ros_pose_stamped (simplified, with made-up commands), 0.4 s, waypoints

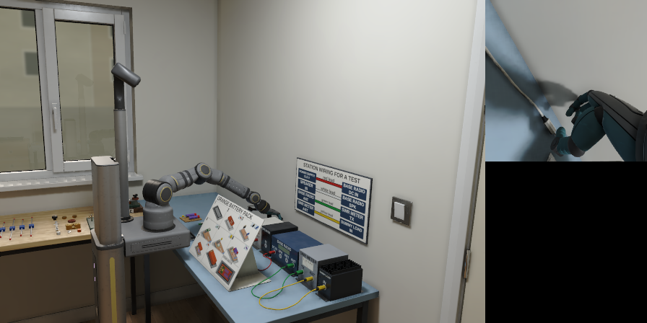R 708 40 40, 15 -26 -96, 99 6 14, 13, tips 14 22 90, 14 58 91, 6 36 62. Base. Camera -392 -1674 760, 45 87 -18, 89 -46 2
pose: {position: {x: 0.7079, y: 0.0404, z: 0.0400}, orientation: {x: 0.684, y: 0.714, z: -0.042, w: 0.143}}
gripper: {position: 0.0133}
thumb: {thumb_x: 0.0142, thumb_y: 0.0215, thumb_z: 0.0905}
index: {index_x: 0.0142, index_y: 0.0584, index_z: 0.0912}
middle: {middle_x: 0.0055, middle_y: 0.0363, middle_z: 0.0621}
base: {forward: 0.0000, left: 0.0000, turn_left: 0.000}

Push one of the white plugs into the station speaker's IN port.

pose: {position: {x: 0.7143, y: 0.0417, z: 0.0007}, orientation: {x: 0.687, y: 0.711, z: -0.043, w: 0.143}}
gripper: {position: 0.0106}
thumb: {thumb_x: 0.0140, thumb_y: 0.0220, thumb_z: 0.0910}
index: {index_x: 0.0144, index_y: 0.0558, index_z: 0.0918}
middle: {middle_x: 0.0053, middle_y: 0.0363, middle_z: 0.0627}
base: {forward: 0.0000, left: 0.0001, turn_left: 0.000}
